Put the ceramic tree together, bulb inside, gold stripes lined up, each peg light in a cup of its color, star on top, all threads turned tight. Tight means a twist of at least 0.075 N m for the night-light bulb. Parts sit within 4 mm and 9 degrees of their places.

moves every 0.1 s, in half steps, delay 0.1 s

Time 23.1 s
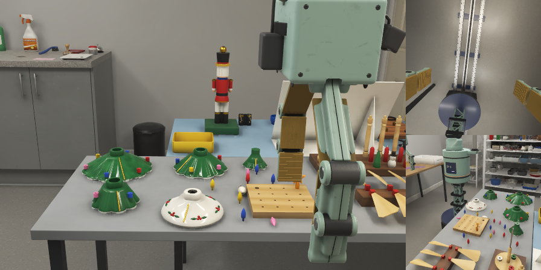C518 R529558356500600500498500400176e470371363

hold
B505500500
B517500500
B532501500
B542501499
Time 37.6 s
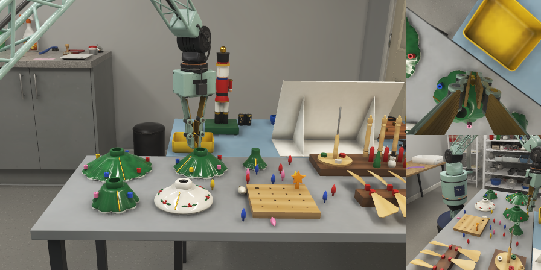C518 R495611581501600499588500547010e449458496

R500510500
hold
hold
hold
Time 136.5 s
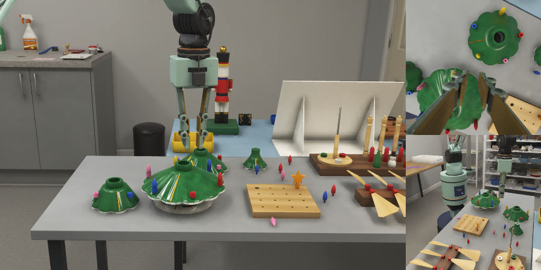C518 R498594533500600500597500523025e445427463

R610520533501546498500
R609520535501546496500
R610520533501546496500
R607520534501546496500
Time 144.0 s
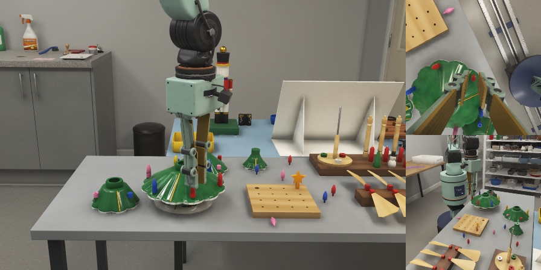C518 R497596478501600500444501417022e448414435

R503460590499464502540
R504482603499458502532
R505498612500456500500
R506504614502456501500
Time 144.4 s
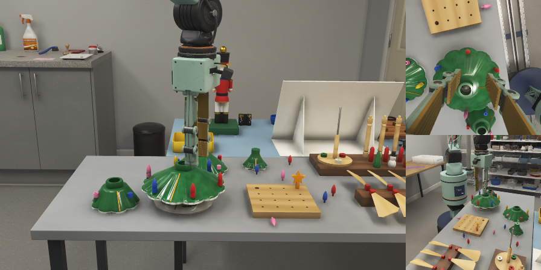C518 R498589498500600499469499405064e444414441

R506504614502456501500
R506508614504456501500
R504508614504456500500
R506508610504456500500
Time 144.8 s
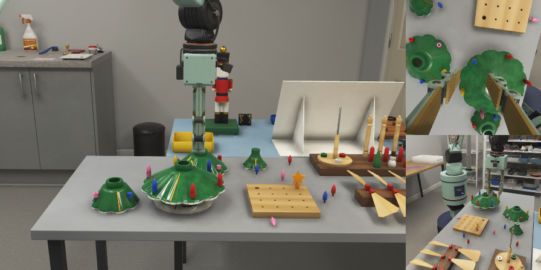C518 R499589522499600498502498400064e446422455

R503508611504456500500
R504508609504458500500
R503508600504462500500
R505512584504466500500
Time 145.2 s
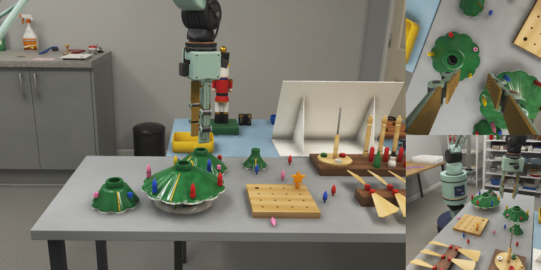C518 R500591546499600497534498406064e447432470

R504514566507472499500
R502518550507480499500
R501516530504488500500
R500516515
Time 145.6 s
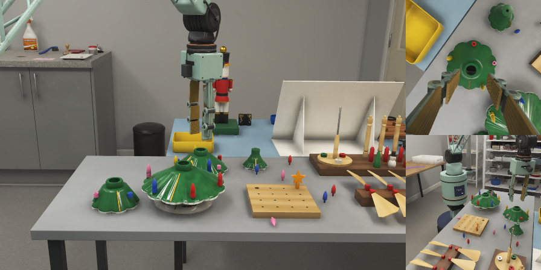C518 R500594560500600499552499414064e449440479

R501508503
R500502500503500499500
hold
hold
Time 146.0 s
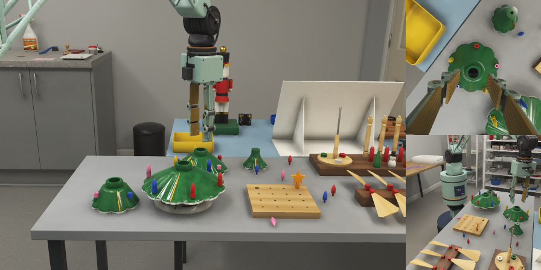C518 R501595561500600499552499415064e449442480

R500516500
R502532501
R502548501
R500550500
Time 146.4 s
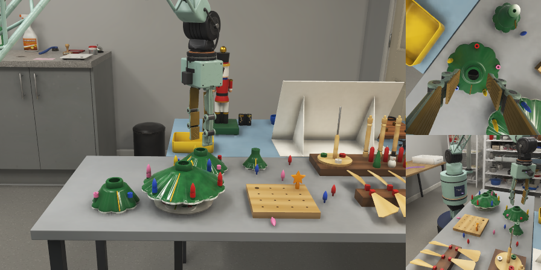C518 R501600561500600499552500415064e450443481

R500542500
R498528499
R500512500
hold
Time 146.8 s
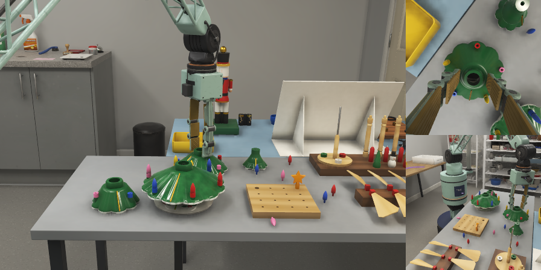C518 R501608561500600499552500415064e452447485

hold
R500500500500500500460
R500500500500500500460
R500500500500500500460
R500500500500500500460
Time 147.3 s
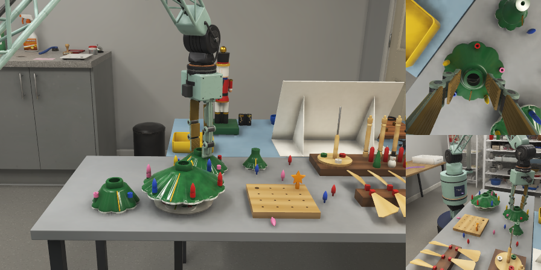C518 R501608561500600500552500415054e452448485

R500500500500500500460
R500500500500500500490
R500500500500500500490
R500500500500500500490
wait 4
